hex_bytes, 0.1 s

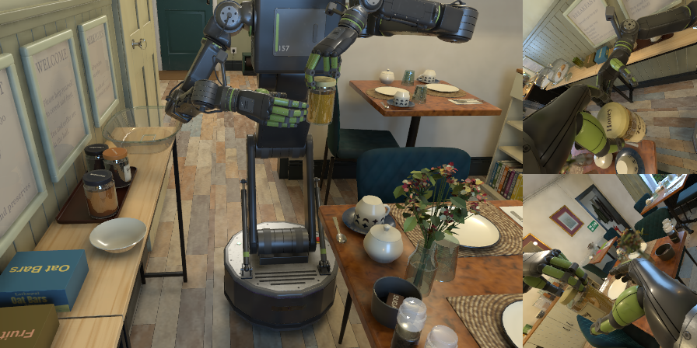R 86 294 988, 90 12 43, 43 0 -90, 94, tips 15 -8 124, 21 102 125, 4 102 126, -13 102 121, -28 101 104. L 166 252 1022, 0 100 -1, 82 0 58, 61, tips 15 -10 124, 24 -86 125, 6 -85 125, -11 -42 56, -22 -42 51. Camera 1365, 1 45 89, 100 -2 0

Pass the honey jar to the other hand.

8008008008008008000478008008008008008008008008008008008008008008008077F07E780080080085E800800800800800800800800800800800800800800800
